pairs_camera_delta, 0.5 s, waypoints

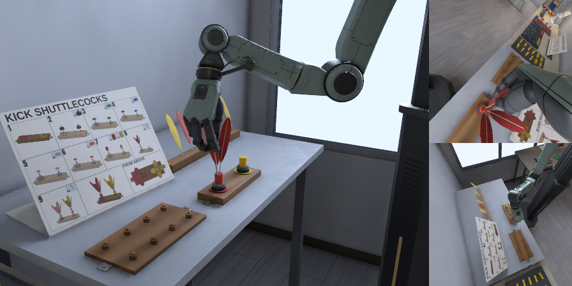R -3 4 1091, 15 84 52, -42 53 -73, 0, tips 19 48 148, 31 63 149, 5 62 149, -13 52 67. Base. Camera 1344, 1 -95 -31

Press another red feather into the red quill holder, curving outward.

position x=+2 y=+2 z=+3 rotation rx=+0.2 ry=+0.3 rz=-0.6 thumb thumb_x=+4 thumb_y=+28 thumb_z=-13 index index_x=-3 index_y=-13 index_z=-5 middle middle_x=+2 middle_y=-14 middle_z=-7 ring ring_x=+0 ring_y=-1 ring_z=+1 | base forward=+0 left=+0 turn_left=-0.1
